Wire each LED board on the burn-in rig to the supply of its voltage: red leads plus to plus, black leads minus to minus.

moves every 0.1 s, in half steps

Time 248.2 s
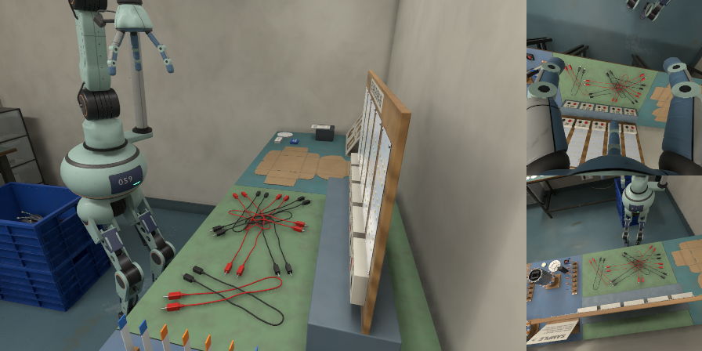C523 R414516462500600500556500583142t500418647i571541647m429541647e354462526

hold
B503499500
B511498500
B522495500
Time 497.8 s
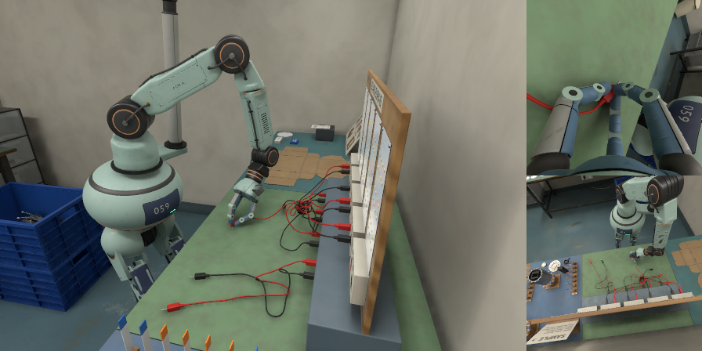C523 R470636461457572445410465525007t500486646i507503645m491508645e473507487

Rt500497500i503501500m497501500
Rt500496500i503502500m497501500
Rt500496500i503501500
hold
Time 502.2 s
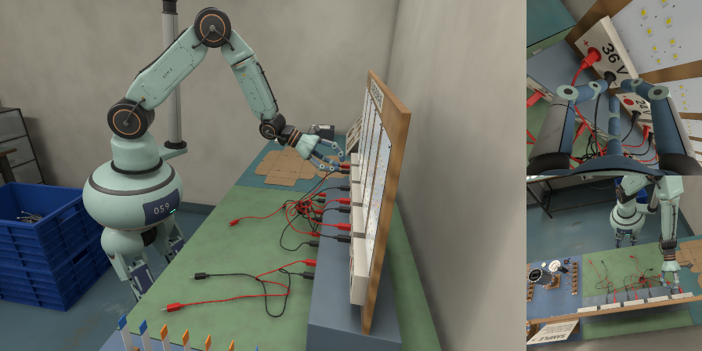C523 R558593481586544475497456410024t500480647i517510647m483510646e461490487

hold
hold
hold
R507506498t500501500i499499500m501499500
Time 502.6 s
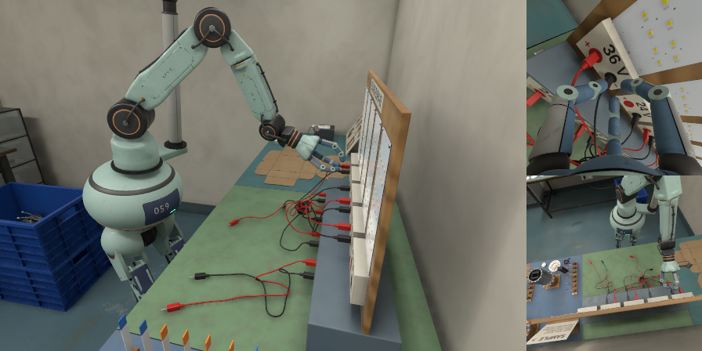C523 R558593481587544477498456410024t500480647i517510647m483510646e461490485

R516512497500498500500i499500500
R520516499m501500500
R518514498
R516510497
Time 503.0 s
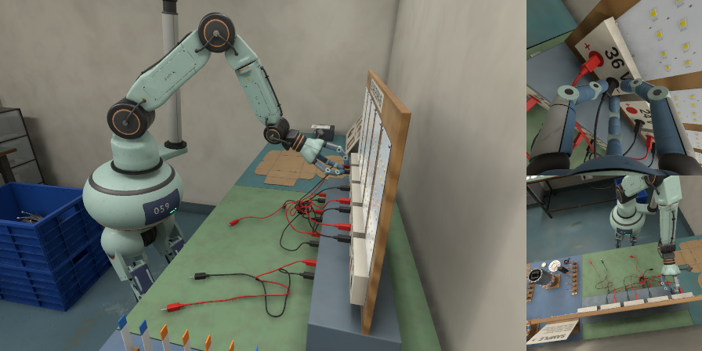C523 R562596481587544478499456410022t500481647i516510647m484510646e463493485

R514510497t500505500i496497500m504498500
R510506497500498500500
R504504500t500505500i496497500m504497500
R503502499t500500499i496498500m504497500
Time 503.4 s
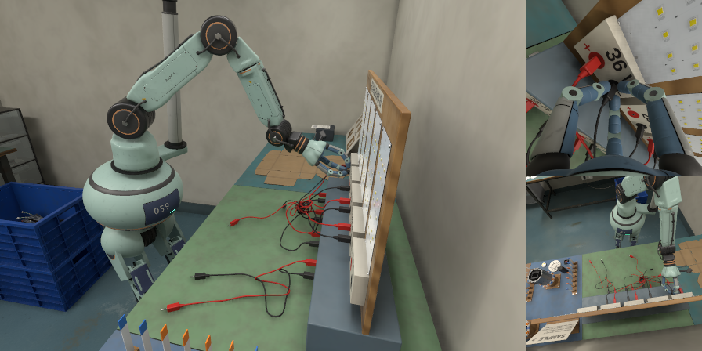C523 R564598481587544478500456410014t500485647i512507647m487508647e465495485

R503502499t500504498i495497498m505497498
Rt500514493i484491490m516490490
Rt500523487i476486480m525485480
Rt500524485i476486479m528482476
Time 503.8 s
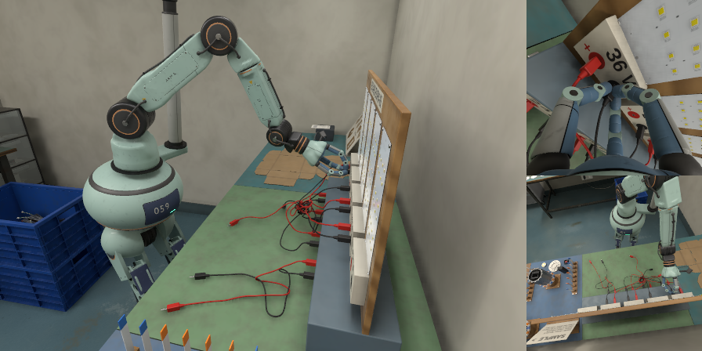C523 R564598480587544478500456410004t500488645i503502642m490508646e465495485

Rt500523486i481489484m527481477
R498500499t500517490i487492490m520484484
R496500500t500517491i488493491m519485485
R494500500t500519489i486491489m522483482
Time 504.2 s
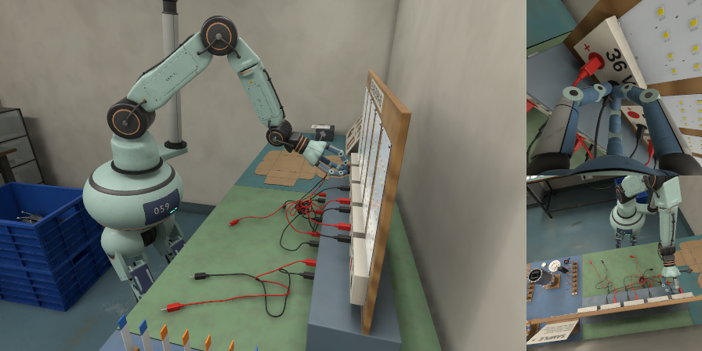C523 R564598481587544478500456410004t500488645i503502642m490508646e465495485

R491500501t500521487i483490486m525481479
R489500502t500523486i482489485m526480477
R486500503
R482500504m525480477
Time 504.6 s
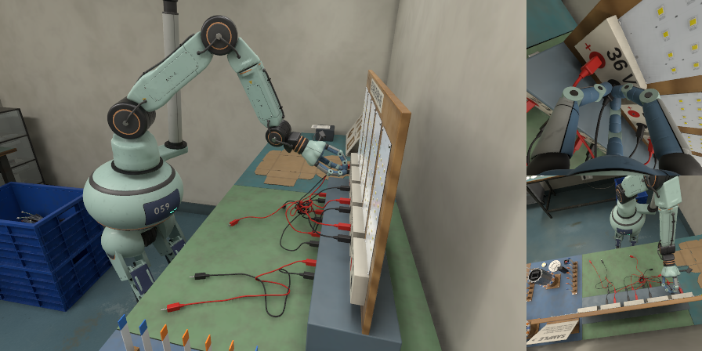C523 R563598481587544478500456410003t500488645i503502642m490508646e465495485

R479500505
R479500505
R483502504
R488500504t500517490i489494492m520482483
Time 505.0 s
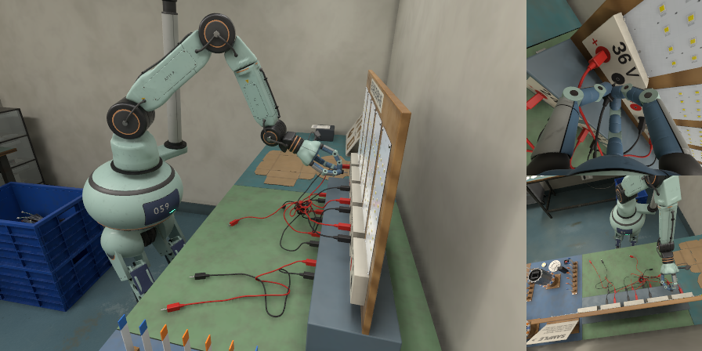C523 R559598482587544478500456410003t500488645i503502641m490508645e464494485

R488500504t500515491i491495494m517483485
R490500503m517482485
Rt500516491
R500500500
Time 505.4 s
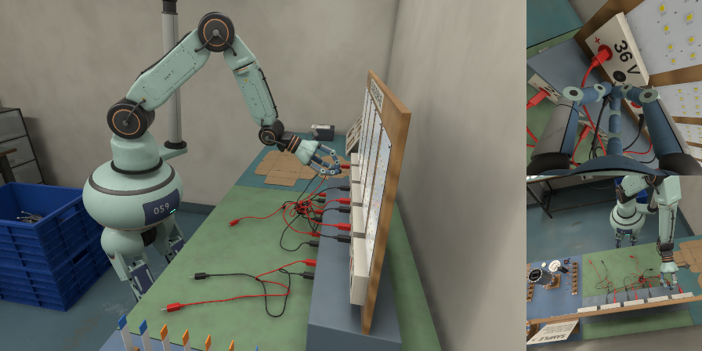C523 R557598482587544478500456410003t500487645i503502641m489508646e463493486

hold
R498500499500498500500
R490500505499486502500
R479500511501472503500i492496495m517481485
R464500516501464503500
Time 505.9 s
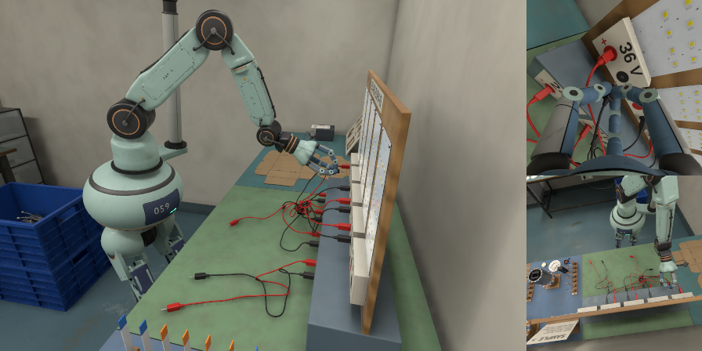C523 R555598484588545488510456411003t500487645i503502641m489507646e462491483

R454502521499462502500t500519489i489494493m520480482
R447504523499464502500t500521487i487493490m523478478
R438508522500462504500t500523485i485492488m526477475
R437510519500462504500
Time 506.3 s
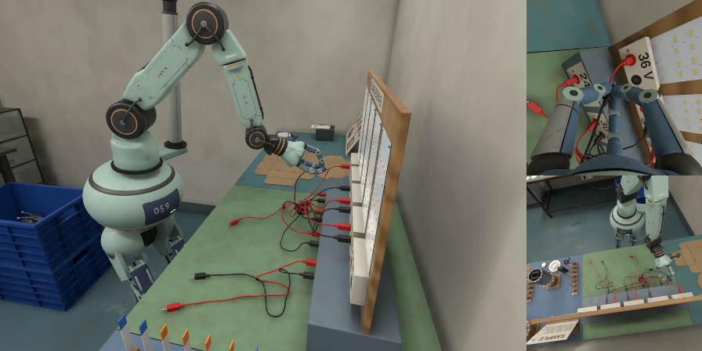C523 R544599489588547512535456417003t500487645i502501641m489507646e458487477

R437514515501462503500
R436516512499462502500i486492489
R437518508499462504500
R438522505499462504500
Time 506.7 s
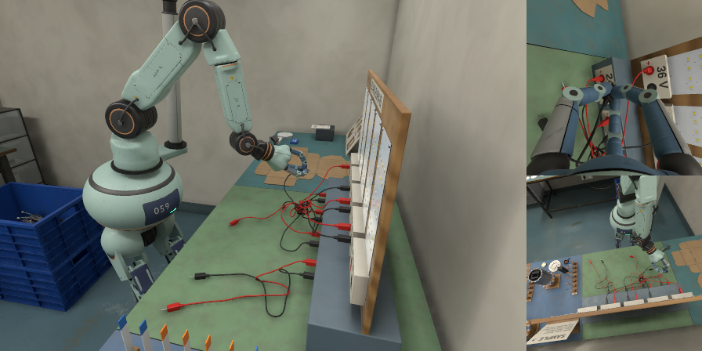C523 R529602492580549535557457430003t500488645i502501641m489507646e456487470

R440524501499462502500
R439526496499462502500
R440528490499462504500
R441530486499462504500t499524485i487493490m526476474
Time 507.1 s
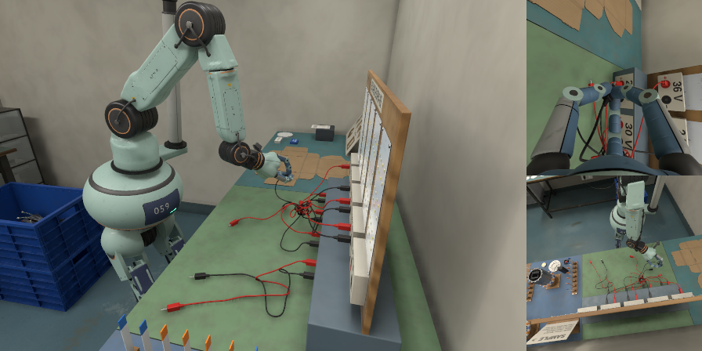C523 R518606492569550552572457446003t500488645i502501641m489507646e456490460

R444532483497462501500
R449536481497462501500
R452540475497462503500
R456542470497462503500
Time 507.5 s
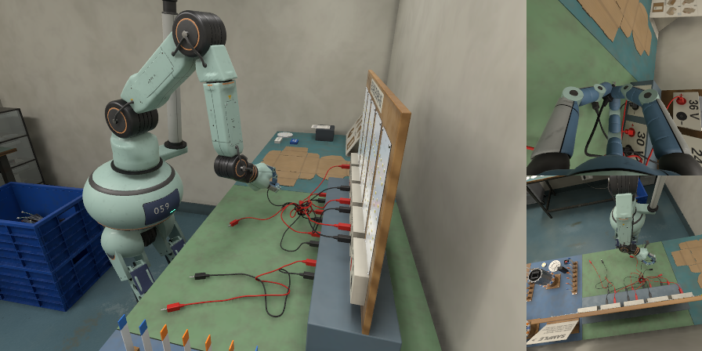C523 R505614489551552568585457469003t500488645i502501641m489507646e457496450

R460542470497462503500t499523485i488493491
R467546468497462501500
R475548469497464501500
R485546473497464501500
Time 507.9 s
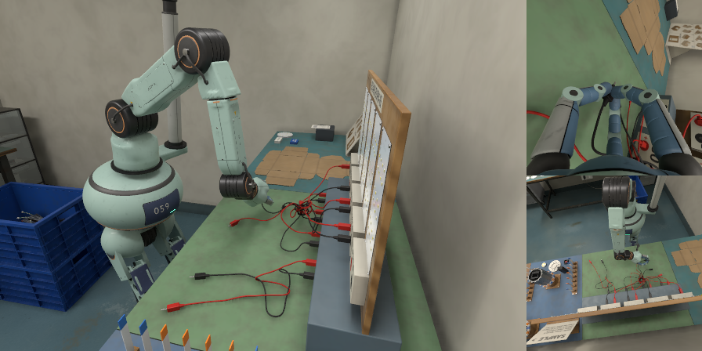C523 R495625482527554580590457498003t500488645i502501641m489507645e460506442

R493542480496464500500
R498534489496464500500t499524485i488494492m526475473
R502526494496466500500
R501520498497478501500
